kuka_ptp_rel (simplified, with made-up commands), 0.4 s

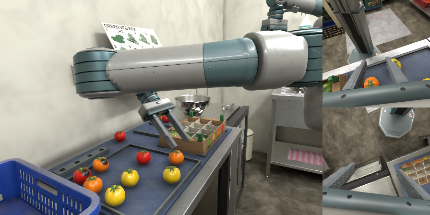R joints 124 49 -93 112 -61 102 -114, 490 -254 381, 0 0 -100, 0 100 0, 128. L joints 88 68 -100 108 -55 102 -120, 361 373 122, -67 -24 -70, -33 94 -1, 58. Torso joints 771. Base. Camera -190 709 405, 87 -43 -24, -45 -89 -5

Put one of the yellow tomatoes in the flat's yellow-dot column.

R: PTP_REL {A1 -0.09, A2 -0.01, A3 -0.03, A4 -0.13, A5 -0.08, A6 0.00, A7 -0.14}
L: PTP_REL {A1 -4.06, A2 6.01, A3 -0.71, A4 -4.18, A5 1.04, A6 -0.47, A7 -3.69}
